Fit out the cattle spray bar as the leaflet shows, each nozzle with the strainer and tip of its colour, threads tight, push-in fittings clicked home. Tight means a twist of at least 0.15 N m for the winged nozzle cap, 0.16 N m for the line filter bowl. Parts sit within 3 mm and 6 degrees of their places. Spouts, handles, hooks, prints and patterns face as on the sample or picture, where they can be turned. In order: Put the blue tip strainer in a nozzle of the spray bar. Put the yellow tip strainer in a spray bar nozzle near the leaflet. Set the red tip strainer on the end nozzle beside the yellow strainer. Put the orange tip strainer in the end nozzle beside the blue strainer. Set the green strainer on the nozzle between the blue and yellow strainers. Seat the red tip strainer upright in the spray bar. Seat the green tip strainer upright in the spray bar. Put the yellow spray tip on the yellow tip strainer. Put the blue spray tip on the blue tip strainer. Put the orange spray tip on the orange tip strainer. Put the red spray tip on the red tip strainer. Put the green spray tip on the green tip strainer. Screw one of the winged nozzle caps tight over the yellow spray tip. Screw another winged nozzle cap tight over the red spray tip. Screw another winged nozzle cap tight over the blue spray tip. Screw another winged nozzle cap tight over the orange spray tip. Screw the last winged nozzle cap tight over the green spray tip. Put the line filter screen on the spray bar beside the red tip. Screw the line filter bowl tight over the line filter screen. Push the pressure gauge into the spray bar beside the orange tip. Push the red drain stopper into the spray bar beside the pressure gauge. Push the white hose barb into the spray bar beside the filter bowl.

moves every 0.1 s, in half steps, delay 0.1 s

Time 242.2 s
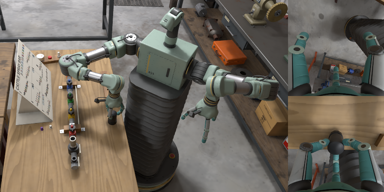C545 R495802511500600500527500596040t500472646i523514646m475515646e433747542 L594736448500600500411500546142t500582647i571459647m429459647e658693471

R498460500500490500500
R497428497500478500500
R492404492500468500500
R483390479500458498500
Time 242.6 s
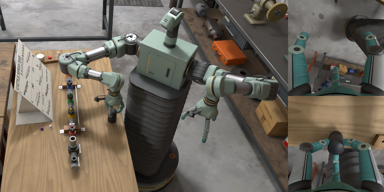C545 R495796510500600501522499598039t500473646i523514646m475515646e432743541 L594736448500600500411500546142t500582647i571459647m429459647e658693471

R475390469500456500500
R465398455500454500500
R456408442500454500500
R446422432500454500500
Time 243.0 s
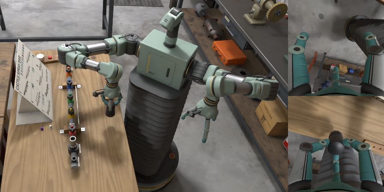C545 R491778505500600500496500600039t500473646i523514646m475515646e432727541 L594736448500600500411500546142t500582647i571459647m429459647e658693471

R440434423500454500500
R435448418498454500500
R433460412498454500500
R431470411498454500500
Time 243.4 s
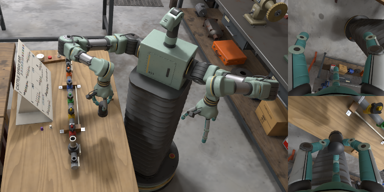C545 R481766492500600501469499595039t500473646i523514646m475515646e433716542 L594736448500600500411500546142t500582647i571459647m429459647e658693471

R430478409498454500500
R428484408498454500500
R428490408498452500500
R428492408498452500500
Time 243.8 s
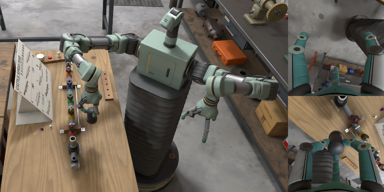C545 R469762475500600501444500583039t500473646i523514646m475515646e438710538 L594736448500600500411500546142t500582647i571459647m429459647e658693471

R430496409498454500500
R434504414498456500500
R442512425498460502500
R463520453498470502500
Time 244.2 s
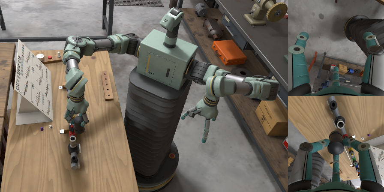C545 R456761458501600501423500564039t500473646i523514646m475515646e446708528 L594736448500600500411500546142t500582647i571459647m429459647e658693471

R481524478498482500500
R493518497498492500500
hold
hold
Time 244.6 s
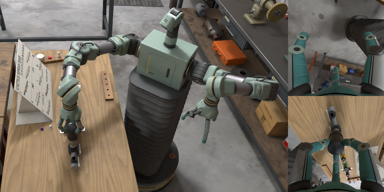C545 R451765451500600500415500553039t500473646i523514646m475515646e450711522 L594736448500600500411500546142t500582647i571459647m429459647e658693471

hold
hold
R501508504t500512495i485491493m516491493
R499520506t500513495i483490492m517490492
